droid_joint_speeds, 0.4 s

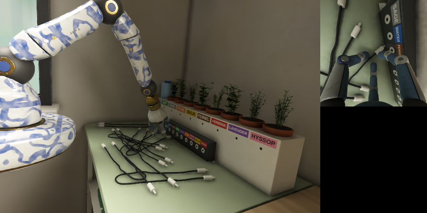R joints 5 45 14 106 39 2 5, 625 101 43, 45 21 -87, 70 -68 20, 25, tips 0 -21 147, 18 10 147, -18 10 146. Torso joints 510. Base. Camera 214 -677 321, 44 88 -17, 90 -43 8

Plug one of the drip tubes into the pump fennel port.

[-0.02, 0.07, -0.04, -0.09, -0.01, 0.06, -0.01, 0.82, 0.000, 0.000, 0.000, 0.000, 0.000, 0.000, 0.000, 0.000, 0.000, 0.000, 0.000, 0.000, 0.000]
